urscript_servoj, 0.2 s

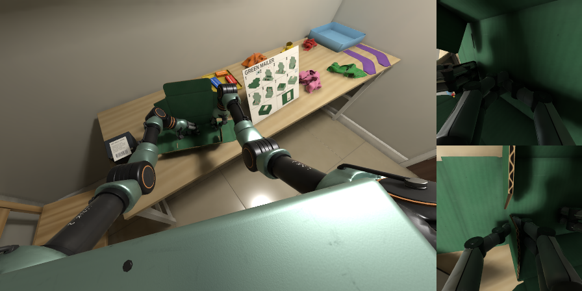R joints 41 -7 54 5 -92 -84, 628 -135 27, 6 17 -98, 2 98 17, 0, tips 0 -4 144, 12 10 148, -12 9 146. L joints 43 -9 38 35 -75 -94, 626 -9 12, 7 -66 -75, 7 75 -66, 0, tips 0 -2 141, 12 -9 148, -12 -6 147. Torso joints 704. Base. Camera 112 -15 671, 51 -12 -85, -23 -97 0
servoj([0.7212, -0.1180, 0.9465, 0.0797, -1.6050, -1.4632]) # right
rq_move(255) # right
set_thumb([0.000, -0.004, 0.144]) # right
set_index([0.012, 0.010, 0.148]) # right
set_middle([-0.012, 0.009, 0.146]) # right
servoj([0.7534, -0.1582, 0.6570, 0.6181, -1.3044, -1.6417]) # left
rq_move(255) # left
set_thumb([0.000, -0.002, 0.141]) # left
set_index([0.012, -0.009, 0.148]) # left
set_middle([-0.012, -0.006, 0.147]) # left
set_torso([0.704])
set_base([0.000, 0.000, 0.0000])

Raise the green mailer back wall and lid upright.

servoj([0.7283, -0.1155, 0.8807, 0.0826, -1.5680, -1.4674]) # right
set_thumb([0.000, 0.015, 0.133]) # right
set_index([0.012, -0.013, 0.134]) # right
set_middle([-0.012, -0.010, 0.138]) # right
servoj([0.7746, -0.1617, 0.5720, 0.6009, -1.2488, -1.6605]) # left
set_thumb([0.000, 0.002, 0.143]) # left
set_index([0.012, 0.002, 0.144]) # left
set_middle([-0.012, 0.002, 0.144]) # left
set_torso([0.702])
set_base([0.000, 0.000, 0.0003])
